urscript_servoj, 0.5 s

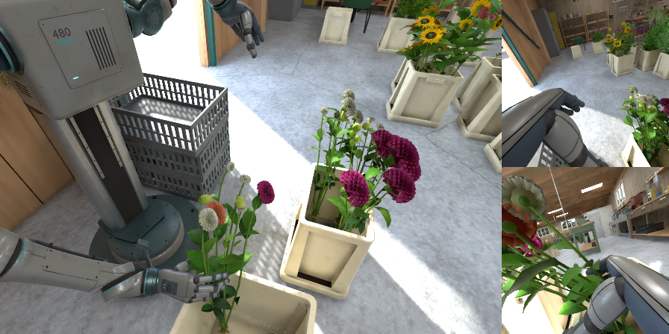R joints 57 39 54 73 -106 54 35, 515 -94 485, 20 85 -49, 97 -8 25, 93, tips 15 -9 122, 21 101 120, 4 104 123, -12 102 120, -28 99 100. L joints 169 67 32 140 17 161 -79, 375 334 918, 41 17 -90, 38 -92 0, 93, tips 15 10 122, 21 -103 119, 4 -105 123, -13 -106 119, -28 -102 98. Torso joints 627. Camera 759 -301 1146, -38 62 -68, 84 54 2
servoj([0.9938, 0.6846, 0.9440, 1.2712, -1.8479, 0.9490, 0.6190]) # right
rq_move(0) # right
set_thumb([0.015, -0.009, 0.122]) # right
set_index([0.021, 0.101, 0.120]) # right
set_middle([0.004, 0.104, 0.123]) # right
set_ring([-0.012, 0.102, 0.120]) # right
set_little([-0.028, 0.099, 0.100]) # right
servoj([2.9503, 1.1657, 0.5509, 2.4415, 0.2964, 2.8057, -1.3800]) # left
rq_move(0) # left
set_thumb([0.015, 0.010, 0.122]) # left
set_index([0.021, -0.103, 0.119]) # left
set_middle([0.004, -0.105, 0.123]) # left
set_ring([-0.013, -0.106, 0.119]) # left
set_little([-0.028, -0.102, 0.098]) # left
set_torso([0.627])

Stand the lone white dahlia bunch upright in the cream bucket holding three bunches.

rq_move(16) # right
set_thumb([0.015, -0.002, 0.122]) # right
set_index([0.021, 0.104, 0.119]) # right
set_middle([0.004, 0.095, 0.123]) # right
set_ring([-0.012, 0.093, 0.120]) # right
set_little([-0.028, 0.102, 0.098]) # right
